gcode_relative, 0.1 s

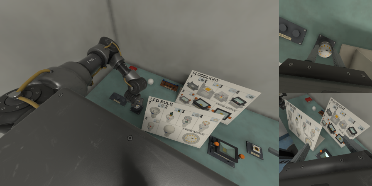R 395 -418 372, 50 57 -65, 85 -48 23, 110. L 387 209 98, 27 5 -96, 21 -98 0, 44. Base. Head 29 57. Camera 111 33 752, 47 26 -84, 48 -88 0

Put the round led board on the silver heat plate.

T2 G91 G1 X0.0 Y-0.1 Z-0.9 A0.0 B0.0 C0.0 S41.1
